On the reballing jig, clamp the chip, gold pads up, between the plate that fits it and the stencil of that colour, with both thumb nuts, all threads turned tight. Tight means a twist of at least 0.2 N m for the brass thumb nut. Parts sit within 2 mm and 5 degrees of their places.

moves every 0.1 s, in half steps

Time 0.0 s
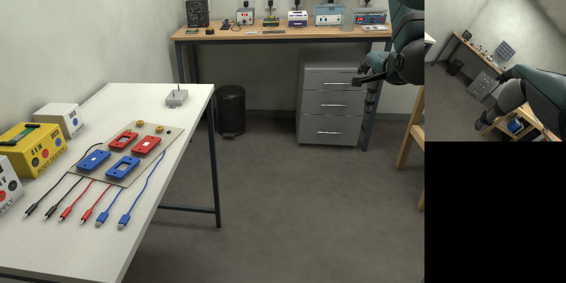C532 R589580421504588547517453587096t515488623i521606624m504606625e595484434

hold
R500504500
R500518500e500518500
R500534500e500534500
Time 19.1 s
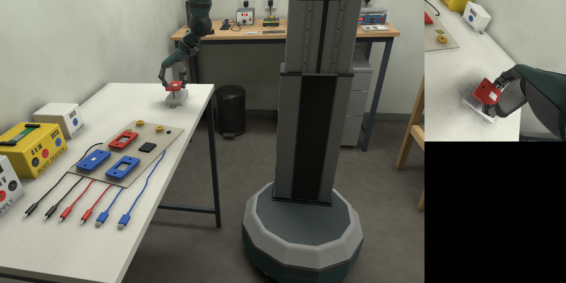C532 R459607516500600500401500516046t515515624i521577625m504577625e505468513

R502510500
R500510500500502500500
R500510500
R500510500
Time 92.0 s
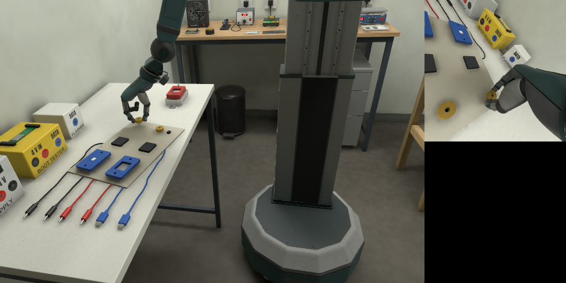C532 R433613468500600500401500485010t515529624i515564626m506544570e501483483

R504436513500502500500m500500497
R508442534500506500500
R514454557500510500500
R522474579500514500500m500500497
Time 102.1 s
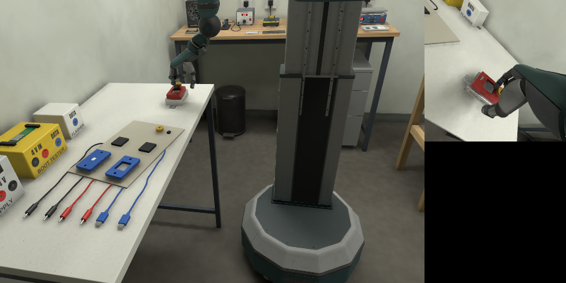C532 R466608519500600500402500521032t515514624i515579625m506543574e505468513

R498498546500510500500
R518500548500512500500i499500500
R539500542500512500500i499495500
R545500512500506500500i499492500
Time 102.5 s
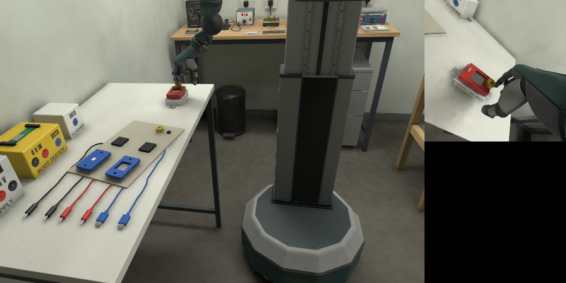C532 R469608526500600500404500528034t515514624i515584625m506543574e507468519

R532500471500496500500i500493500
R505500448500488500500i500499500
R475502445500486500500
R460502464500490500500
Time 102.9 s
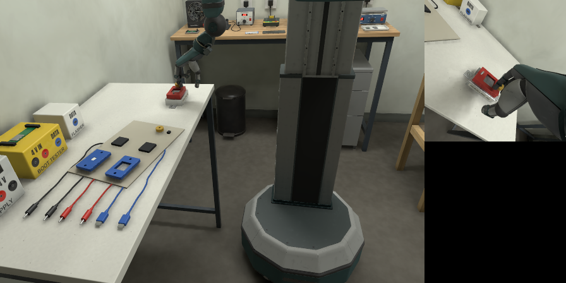C532 R471608519500600500403500523030t515514624i515575625m506543574e506468515

R460500497i501505500
R477500526500504500500i500502500
R498500546500510500500
R518500548500512500500i499499500
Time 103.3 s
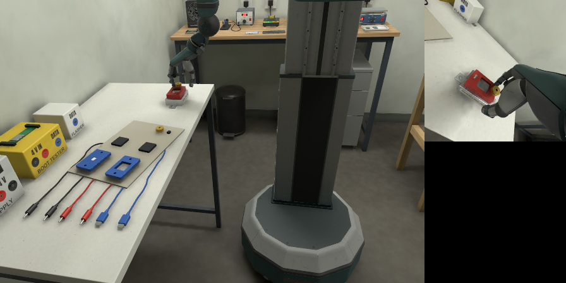C532 R466608523500600500403500525035t515514624i516585626m506543574e506468516

R540500540500512500500
R542500524500508500500i499492500
R525500510500504500500i501493500
Ri501498500
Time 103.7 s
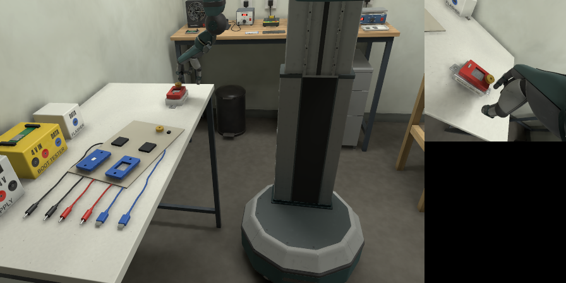C532 R472608527500600500405500530031t515514624i515578625m506543574e507468520

Ri501501500
Ri500502500
hold
R501498496
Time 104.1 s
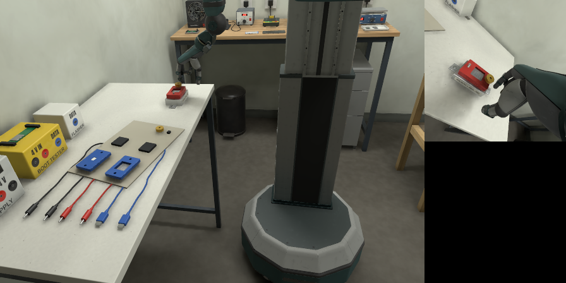C532 R472608528500600500405500530032t515514624i515579625m506543574e507468520

R505500474500494500500
R505500452500488500500
R488500445500486500500
R464500449500486500500
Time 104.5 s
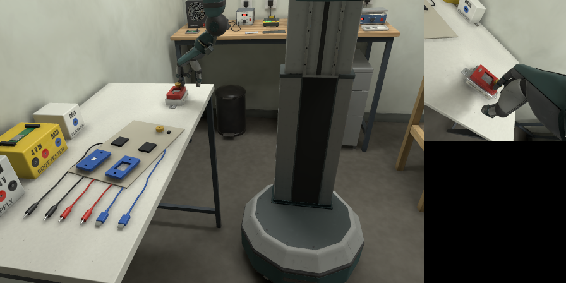C532 R471608519500600500403500523029t515514624i515574625m506543574e506468516

R455500478500494500500i501506501
R466502510500502500500i500504500
R487500538500508500500i500501500
R510498548500512500500
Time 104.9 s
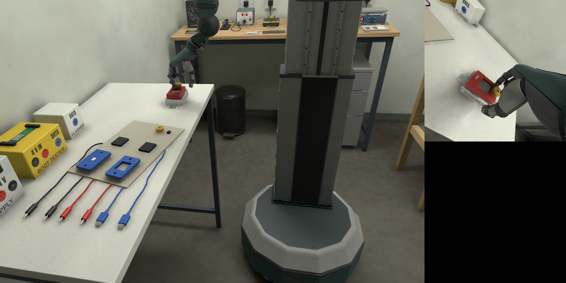C532 R465608522500600500403500524034t515514624i516584626m506543574e505468515

R529500544500512500500i499497500
R544500528500508500500
R540500493500500500500i500492500
R520500459500492500500
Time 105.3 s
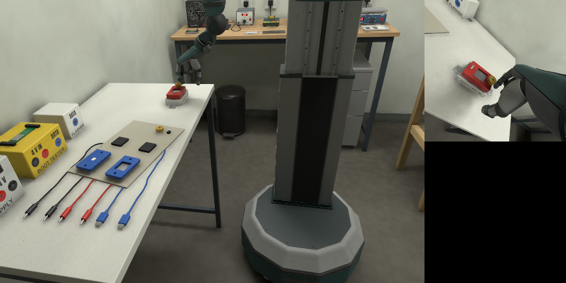C532 R472608526500600500404500528032t515514624i515579626m506543574e507468519

R489502445500486500500i500499500
R464502449500486500500
R457502478i501506500
R468500510500502500500
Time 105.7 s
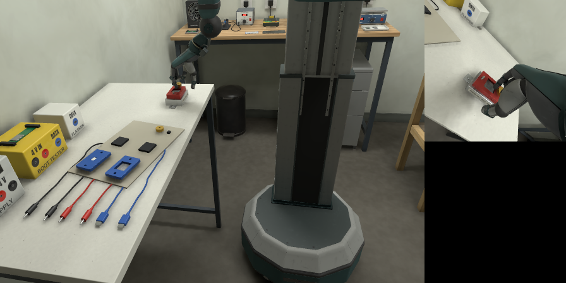C532 R466608518500600500402500521031t515514624i515578625m506543574e505468513

R489498539500508500500
R507500550500512500500
R528500546500512500500i498498500
R544500528500510500500i498494500
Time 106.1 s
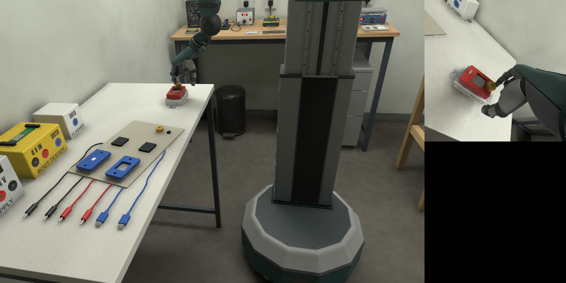C532 R467608525500600500404500528035t515514624i515585625m506543574e506468518

R540500491500500498500i499492500
R520500457500490500500i500496500
R489500445500486500500i500499500
R464502451500488500500i502503500
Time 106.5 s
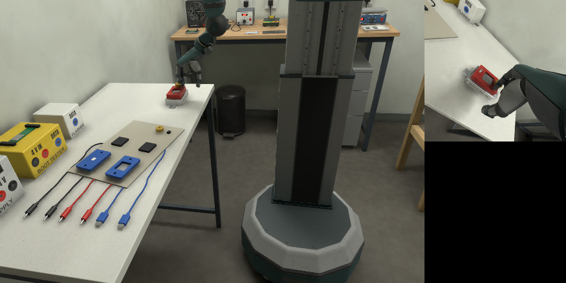C532 R471608519500600500403500523030t515514624i515575625m506543574e506468516

R457502480i501506501
R467500512500500500500
R487498538500508500500i500501500
R508498548500512500500
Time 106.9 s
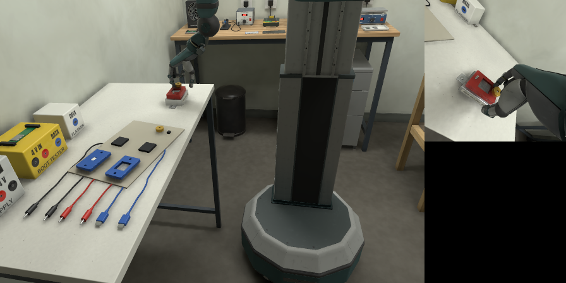C532 R465608522500600500403500524034t515514624i517583626m506543574e505468515

R529500544500512500500
R546500529500510500500i499494500
R540500493500500500500i500492500
R520500459500490500500
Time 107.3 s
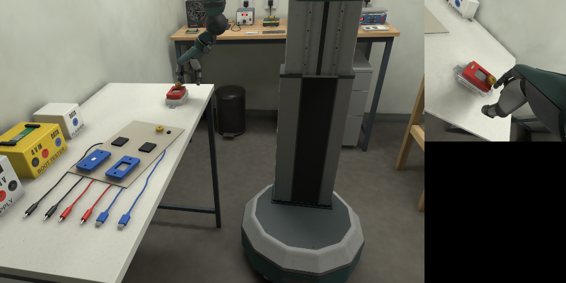C532 R472608524500600500404500528032t515514624i514579625m506543574e507468519

R489500445500486500500i500499500
R464502449500486500500
R457502478i501505500
R468500510500500500500
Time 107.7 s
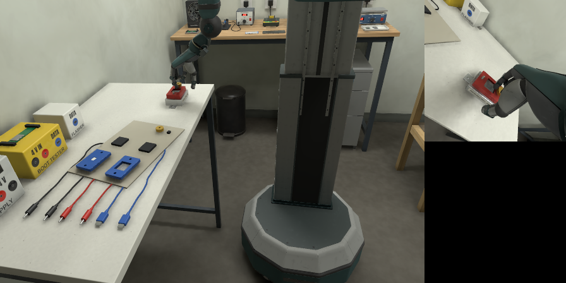C532 R466608518500600500402500521031t515514624i515578625m506543574e505468513

R489498537498508500500
R510500548498512500500i500501500
R532500546500512500500
R549500533500510500500i498494500
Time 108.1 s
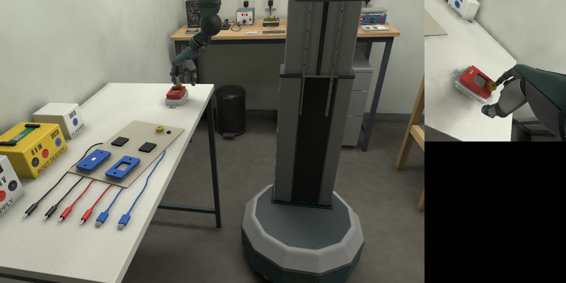C532 R469608526500600500404500528035t515514624i515586625m506543574e506468518

R546500494500502500500i499490500
R524500458500492500500
R490500443500486498500i500499500
R464500451500486498500
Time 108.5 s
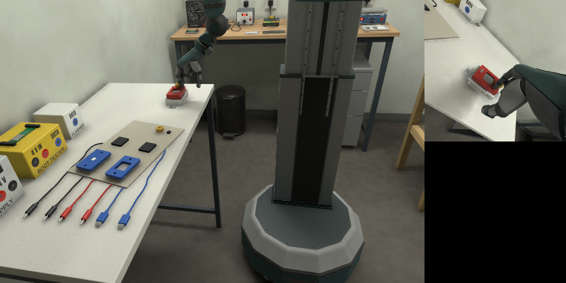C532 R471608518500600500403500522031t515514624i515578625m506543574e506468515

R458500482500494500500i500502500
R467500514500502500500
R487498540500508500500
R507498552500512500500
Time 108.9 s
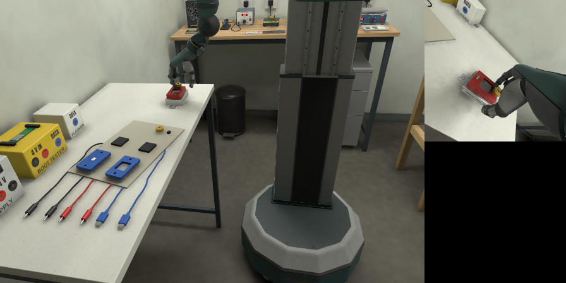C532 R465608521500600500403500524033t515514624i517583625m506543574e505468515

R530498548500514500500
R551500534500510500500i498494500
R548500494500502500500i500491500
R524500458500492500500
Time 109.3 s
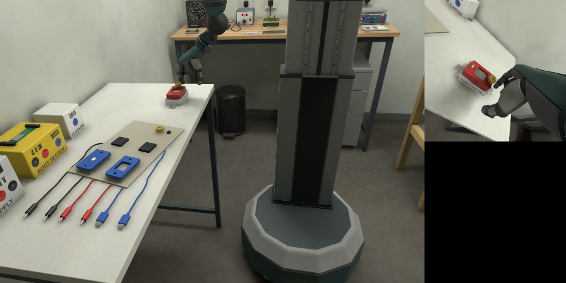C532 R473608524500600500404500528032t515514624i515579625m506543574e507467519

R492500444500486500500i500499500
R470500450500486500500i500501500
R472500473
R486500498
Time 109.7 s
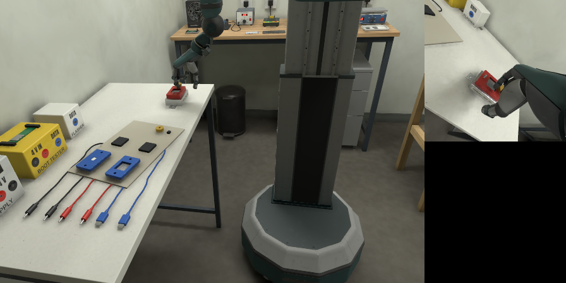C532 R469608516500600500402500520032t515514624i515579625m506543574e505468513

R498500514500504500500
R503500519
R502500521500506500500
R500500522500506500500
